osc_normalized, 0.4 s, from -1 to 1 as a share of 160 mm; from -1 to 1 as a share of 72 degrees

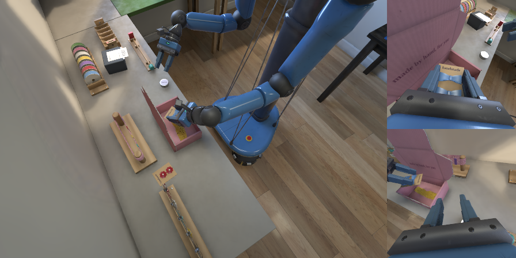R 523 -203 959, 71 41 -57, 50 -86 0, 40. L 589 26 918, 36 -72 -59, -88 -48 4, 53. Base. Camera 733 470 1672, -21 -39 -89, -86 52 -2

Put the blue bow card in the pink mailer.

[0.000, 0.000, 0.000, 0.000, 0.000, 0.000, 0.14, 0.097, -0.307, -0.038, 0.033, -0.022, -0.172, -0.02, 0.000, 0.000, 0.000]
